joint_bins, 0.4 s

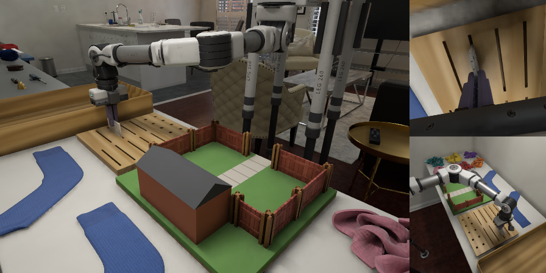R joints -10 89 95 84 91 85 21, 733 -309 60, 0 0 -100, -100 8 0, 3. Torso joints 604. Base. Camera 1141 483 406, -67 -60 -43, -67 74 0

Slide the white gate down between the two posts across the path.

127 132 125 129 125 131 128 0 128 128 128 128
